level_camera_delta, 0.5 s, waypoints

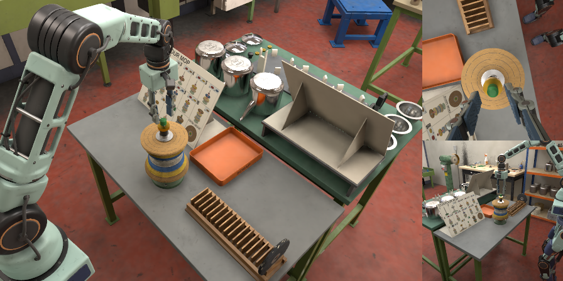R -126 730 830, 0 100 0, -73 0 -69, 45. Base. Camera 1046, 3 71 70, 100 -4 0

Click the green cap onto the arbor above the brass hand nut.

R495415489500500500500 B500500500
